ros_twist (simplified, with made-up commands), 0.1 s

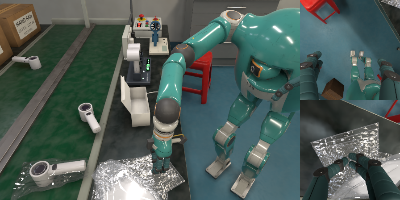R 706 -79 22, 16 1 -99, 42 90 8, 0, tips 0 -12 146, 12 4 146, -12 3 148. L 419 182 275, 0 0 -100, 0 -100 0, 126, tips 0 75 145, 12 -74 147, -12 -74 147. Camera 997 194 637, -54 -56 -63, -72 69 0

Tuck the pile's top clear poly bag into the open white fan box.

right_twist: {linear: {x: -0.022, y: 0.017, z: 0.078}, angular: {x: 0.00, y: 0.00, z: 0.00}}
right_gripper: {position: 0.000}
right_thumb: {thumb_x: 0.000, thumb_y: 0.000, thumb_z: 0.000}
right_index: {index_x: 0.000, index_y: 0.000, index_z: 0.000}
right_middle: {middle_x: 0.000, middle_y: 0.000, middle_z: 0.000}
left_twist: {linear: {x: 0.000, y: 0.000, z: 0.000}, angular: {x: 0.00, y: 0.00, z: 0.00}}
left_gripper: {position: 0.126}
left_thumb: {thumb_x: 0.000, thumb_y: 0.000, thumb_z: 0.000}
left_index: {index_x: 0.000, index_y: 0.000, index_z: 0.000}
left_middle: {middle_x: 0.000, middle_y: 0.000, middle_z: 0.000}
